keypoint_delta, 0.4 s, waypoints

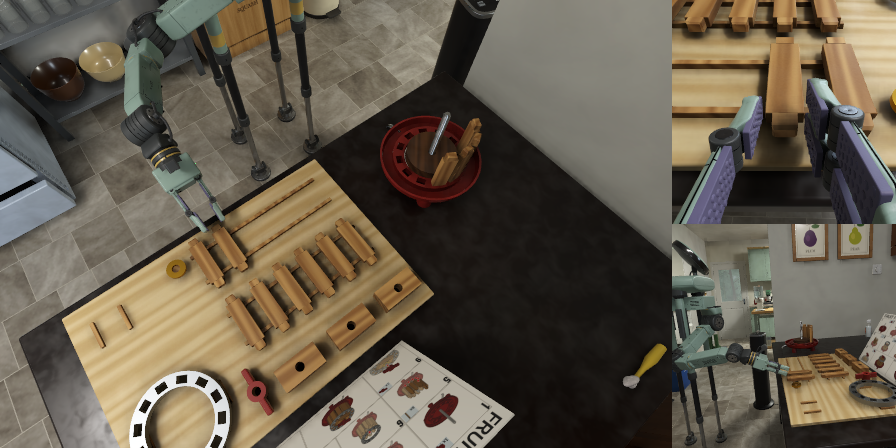R -278 737 340, 56 41 -72, -79 0 -61, 31. Base. Camera 1551, 0 91 41, 100 0 0

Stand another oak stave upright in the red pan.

R502512498500501499500501499 B500500500
